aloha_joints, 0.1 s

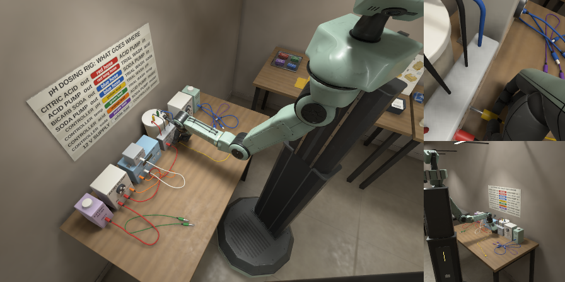R joints 68 23 68 -12 -80 94, 295 -565 902, 47 -1 -88, -82 -38 -43, 2, tips 23 40 128, 25 68 131, 8 54 76, -13 51 68. Torso joints 830. Base. Camera 629 222 1976, -37 -50 -78, -82 57 3
[1.186, 0.403, 1.184, -0.203, -1.405, 1.645, 0.02, 0.023, 0.040, 0.128, 0.025, 0.068, 0.131, 0.008, 0.054, 0.076, -0.013, 0.051, 0.068, 0.830, 0.000, 0.000, 0.000]

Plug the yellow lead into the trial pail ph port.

[1.184, 0.423, 1.151, -0.204, -1.393, 1.650, 0.00, 0.024, 0.050, 0.124, 0.027, 0.058, 0.126, 0.008, 0.054, 0.077, -0.013, 0.051, 0.068, 0.830, 0.000, 0.000, 0.000]
